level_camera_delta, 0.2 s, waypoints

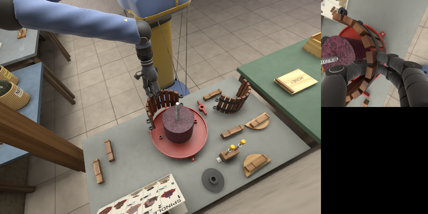R -113 657 530, 6 93 -38, -60 33 73, 9, tips 0 -16 176, 15 14 177, -15 17 178. Base. Camera 1631, -9 82 56, 99 11 0

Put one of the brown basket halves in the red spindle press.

R553507515499527501491t500520490i500485494m500483493 B500501500
